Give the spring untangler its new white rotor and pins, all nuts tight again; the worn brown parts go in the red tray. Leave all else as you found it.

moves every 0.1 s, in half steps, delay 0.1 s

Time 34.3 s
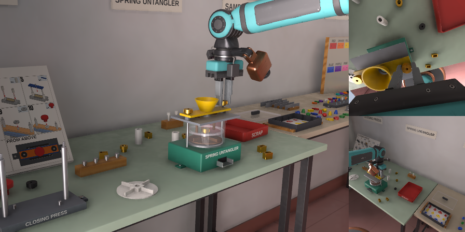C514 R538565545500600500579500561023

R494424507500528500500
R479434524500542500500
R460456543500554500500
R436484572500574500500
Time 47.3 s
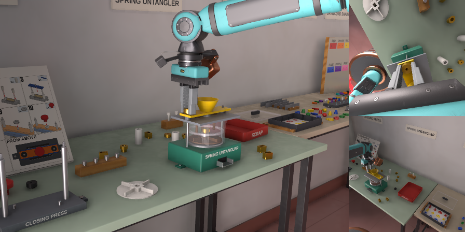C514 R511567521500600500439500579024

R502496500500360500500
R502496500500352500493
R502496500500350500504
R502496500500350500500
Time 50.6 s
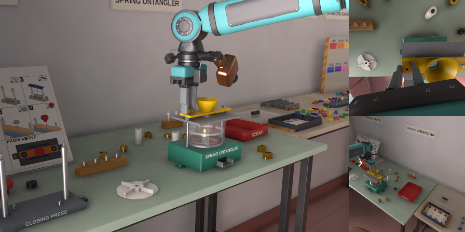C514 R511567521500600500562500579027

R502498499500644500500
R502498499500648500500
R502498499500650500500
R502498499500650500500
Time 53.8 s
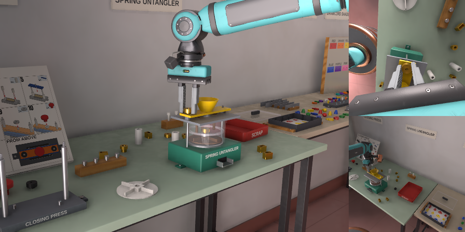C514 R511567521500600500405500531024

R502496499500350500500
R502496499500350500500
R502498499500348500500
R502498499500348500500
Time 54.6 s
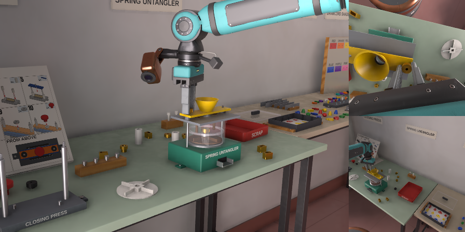C514 R511567521500600500459500409024

R502498500500350500500
R502498500500350500500
R502498500500348500500
R502498500500348500500
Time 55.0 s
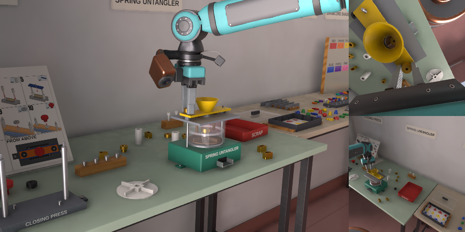C514 R511567521500600500535500406024

R502498500500348500500
R502498500500350500500
R502498500500350500500
R502498500500350500500
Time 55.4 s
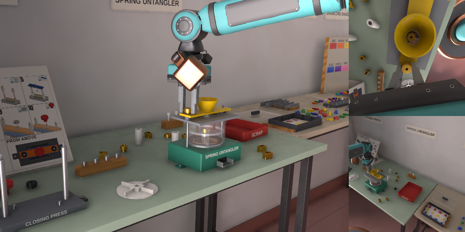C514 R511567521500600500591500459024

R502498500500350500500
R502498500500350500500
R502498500500356500500
R502498500500392500500
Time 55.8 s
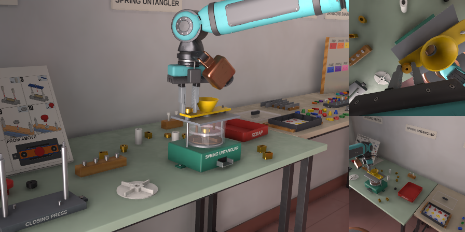C514 R511567521500600500590500543024

hold
hold
hold
hold
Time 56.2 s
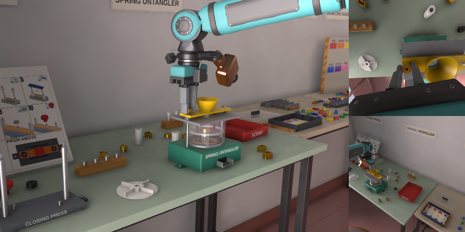C514 R511566521500600500562500578024

hold
R502498500500542500510
R502498500500586500507
R502498500500626500500
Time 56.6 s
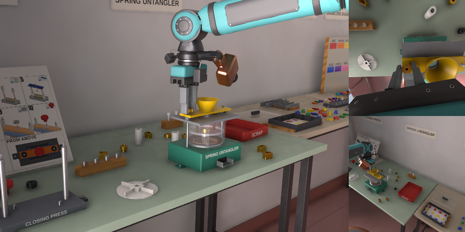C514 R511567521500600500562500578034

R502498499502642500500
R502498499502648500500
R502498499500650500500
R502498500500650502500
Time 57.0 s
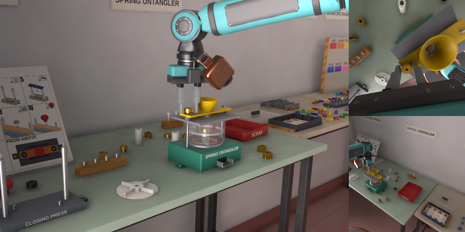C514 R511567521501600500597499523031

R502498500500650502500
R502498500500650502500
R502496499500650500500
R500496498500650500500
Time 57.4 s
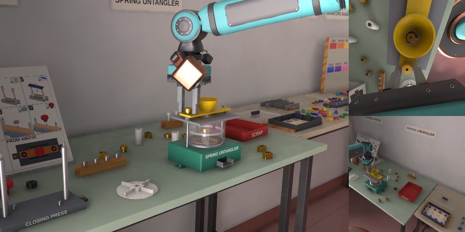C514 R511567521500600500585500448031

R500498498500652500500
R502498499502652500500
R502498499502652500500
R502498499502650500500
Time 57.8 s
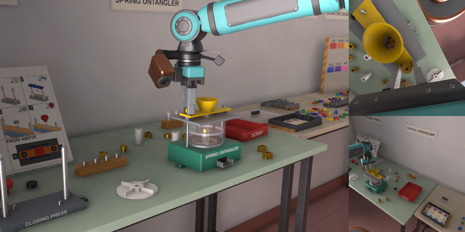C514 R511567521501600500523500403031

R502498500500650502500
R502498500500650502500
R502498500500650500500
R502496499502650500500
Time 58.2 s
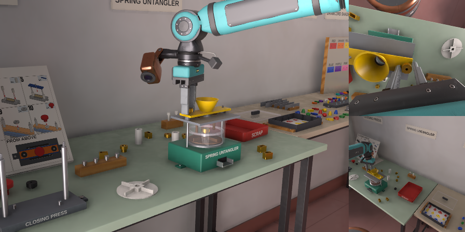C514 R511567521500600500448500414031

R502498499502650500500
R502498499502650500500
R502498499500650500500
R502498500500650500500
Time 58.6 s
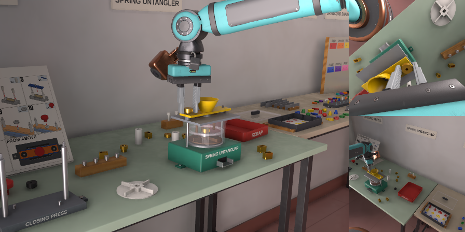C514 R511567521500600500403500475031

R502498500500650500500
R502498500500652500500
R502496499500644500500
R500496498500608500500
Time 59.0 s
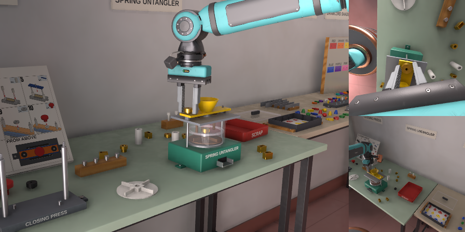C514 R511567521500600500414500551031

R500496498500558500487
R500496500500486500500
R502498500500424498500
R502498500500380500500
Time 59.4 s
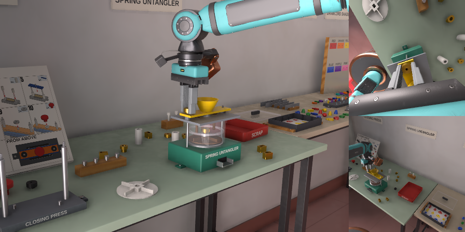C514 R511566521500600500442500582023

R502498500500360500493
R502498500500352500504
R502498500500350500500
R502498500500350500500
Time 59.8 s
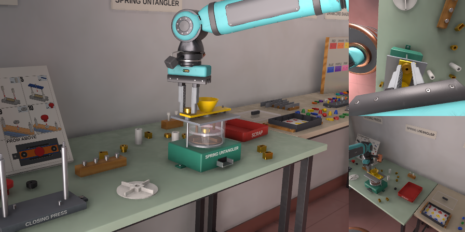C514 R511566521500600500405500531023

R502498500500350500500
R502498500500350500500
R502498500500350500500
R502498500500350500500
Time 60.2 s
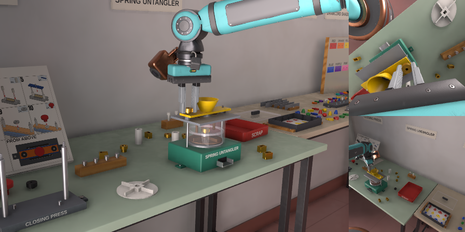C514 R511566521500600500411500455023

R502498500500348500500
R502498500500348500500
R502498500500348500500
R502498500500350500500
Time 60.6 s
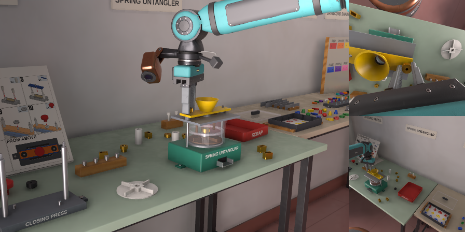C514 R511566521500600500459500409023

R502498500500350500500
R502498500500350500500
R502498500500350500500
R502498500500350500500
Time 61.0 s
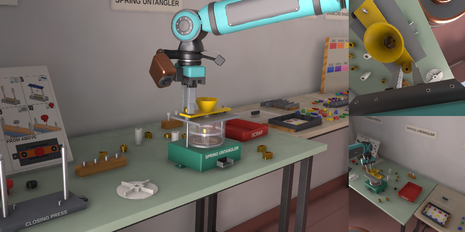C514 R511566521500600500544500410023

R502498500500350500500
R502498500500350500500
R502498500500348500500
R502498500500348500500
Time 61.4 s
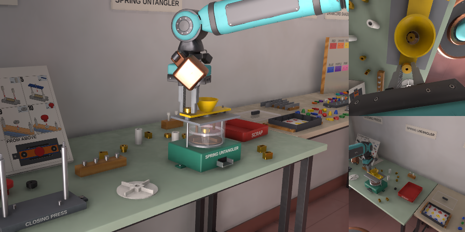C514 R511566521500600500594500467023

R502498500500348500500
R502498500500350500500
R502498500500358500500
R502498500500394500500
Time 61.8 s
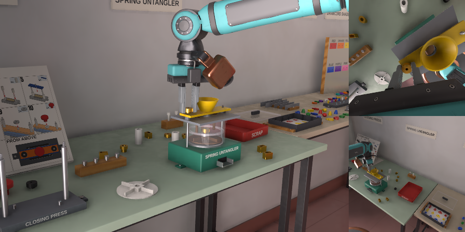C514 R511566521500600500594500535023

R502498500500436500500
R502498500500470500500
hold
hold
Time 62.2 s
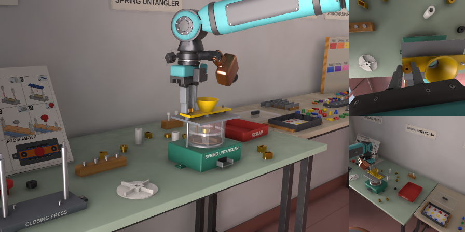C514 R511566521500600500563500578023

hold
hold
R502498500500544500510
R502498500500588500508
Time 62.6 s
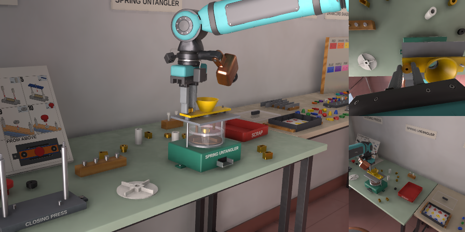C514 R511566521500600500560500580023

R502498500500626500500
R502498499500644500500
R502498499500648500500
R502498499500650500500
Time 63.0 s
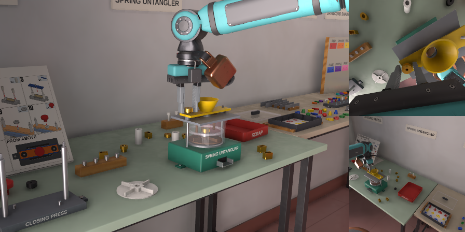C514 R511566521500600500595500532031

R502498499500650500500
R502498499500650502500
R502498499500650502500
R502498499500650502500
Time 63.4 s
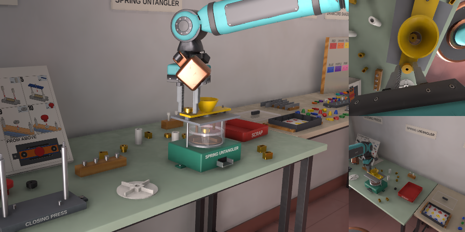C514 R511566521500600500590500456031

R502498500500652500500
R502498500500652500500
R502498500500650500500
R502496499502650500500
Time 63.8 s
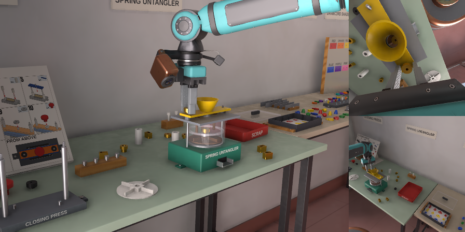C514 R511566521500600500533499405031

R502496499502650500500
R502496499502650500500
R502498499500650500500
R502498500500650500500
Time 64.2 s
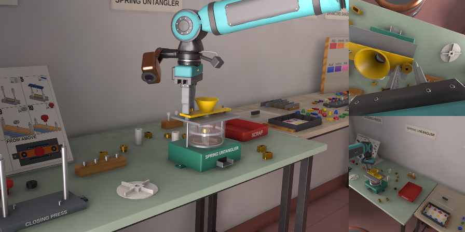C514 R511566521500600500457500410031

R502498500500650500500
R502498500502652500500
R502498499502652500500
R502498499502652500500
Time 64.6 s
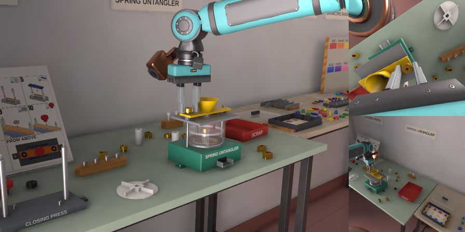C514 R511566521500600500410500457031

R500498498500650500500
R500498498500650500500
R500498500500650500500
R502498500500644500500
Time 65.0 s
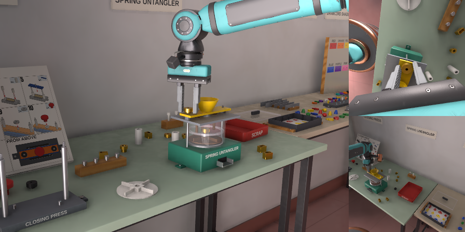C514 R511566521500600500409500542031

R502496500500608500500
R502496499500558500487
R502496499500484500500
R502496499500424500500
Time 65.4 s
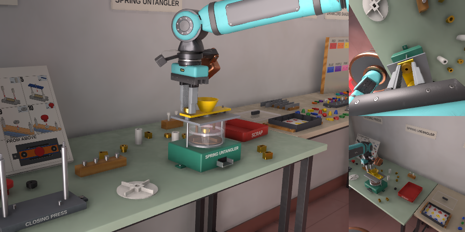C514 R511566521500600500443500582026

R502496500500380500500
R502496500500360500500
R502498500500352500492
R502498500500350500500
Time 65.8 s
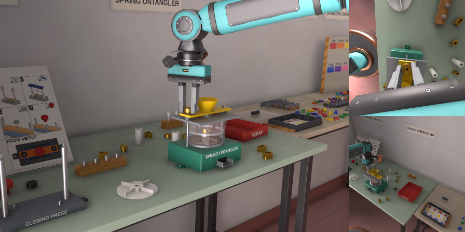C514 R511566521500600500408500540024

R502498500500350500500
R502498500500350500500
R502498500500350500500
R502498500500350500500
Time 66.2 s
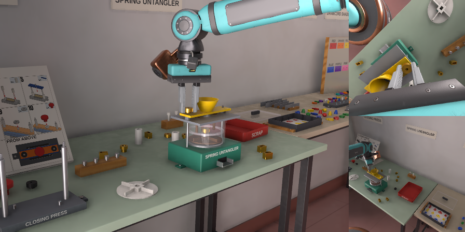C514 R511566521500600500407500464024

R502498500500350500500
R502498500500350500500
R502498500500350500500
R502498500500348500500
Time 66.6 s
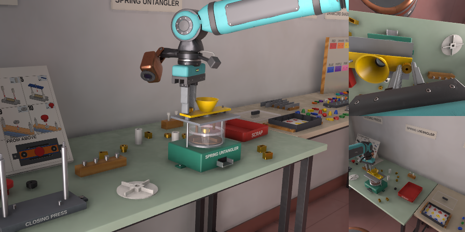C514 R511566521500600500450500413024

R502498500500348500500
R502498500500348500500
R502498500500350500500
R502498500500350500500
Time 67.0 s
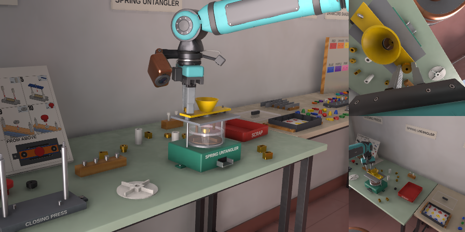C514 R511566521500600500536500407024

R502498500500350500500
R502498500500350500500
R502498500500350500500
R502498500500350500500
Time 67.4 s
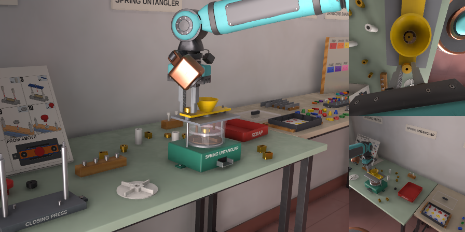C514 R511566521500600500591500458024

R502498500500348500500
R502498500500348500500
R502498500500348500500
R502498500500356500500
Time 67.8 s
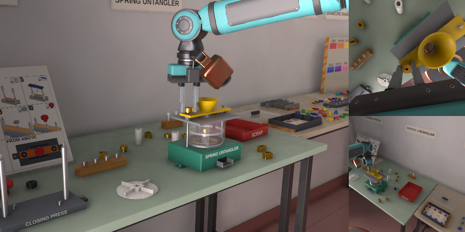C514 R511566521500600500594500535024

R502494500500394500500
R502492500500436500500
hold
hold
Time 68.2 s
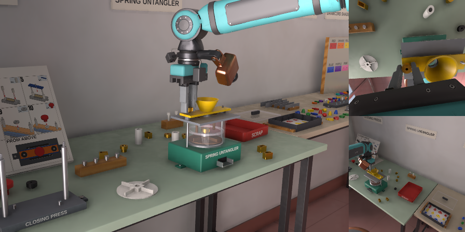C514 R511566521500600500562500578024

hold
hold
R502496499
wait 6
R502482500
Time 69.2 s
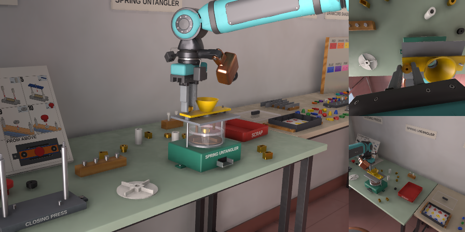C514 R511565521500600500560500580024

R498468501500502500500
R482458506500514500500
R459462514500530500500
R423482526500560500500
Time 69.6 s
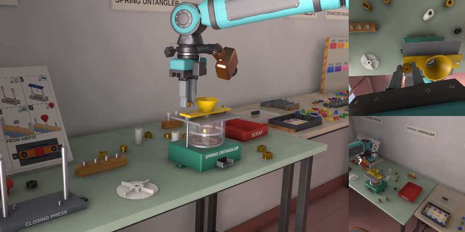C514 R510561522500600500563500578024

R394506537500588500500
R378538541502614500500
R378568541502632500500
R396594535501642502500
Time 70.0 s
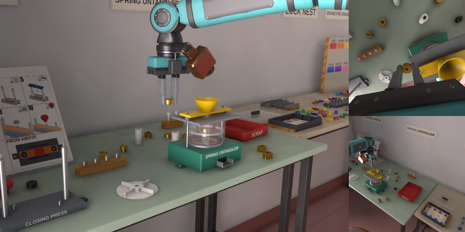C514 R495563527501600500590499543024

R416616530501648502500
R436634523501646502500
R454646517500640502500
R473648510500622502500
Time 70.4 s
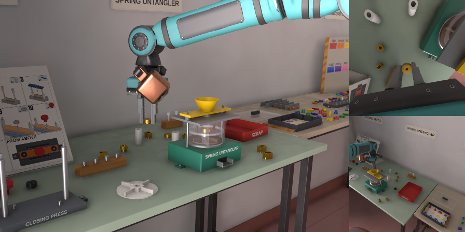C514 R481580531501600500595499470024

R486640507500600502500
R495612503501566502500
R500580500
R502546499
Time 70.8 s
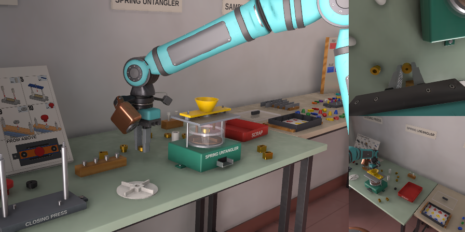C514 R478600533501600500569500427024

hold
hold
R502500500
hold
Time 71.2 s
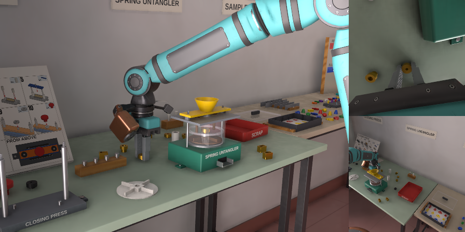C514 R478605532500600500566500425024

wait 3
R504496501
hold
hold
R502496500500500500510
hold
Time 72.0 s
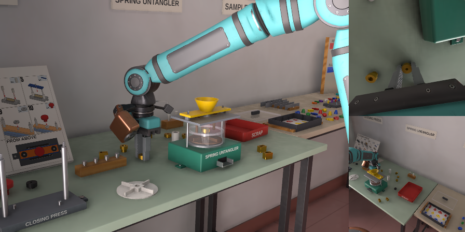C514 R479605533500600500566500425024

R502498500
hold
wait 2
R502472500
R502444500500504502500
